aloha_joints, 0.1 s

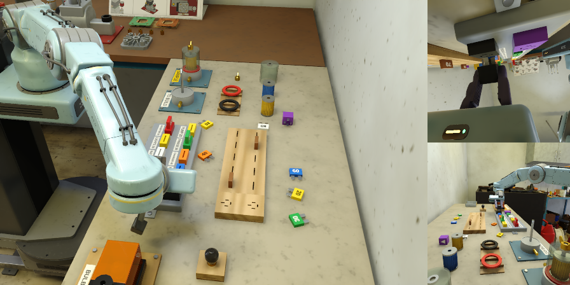R joints 46 76 -13 38 -83 -141 89, 523 -397 71, 0 77 -64, -100 -1 -1, 26. Torso joints 507. Camera 709 -975 620, -11 79 -61, 99 14 0
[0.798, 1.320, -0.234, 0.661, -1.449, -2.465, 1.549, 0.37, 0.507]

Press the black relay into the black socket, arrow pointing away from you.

[0.802, 1.335, -0.227, 0.649, -1.444, -2.464, 1.558, 0.00, 0.507]
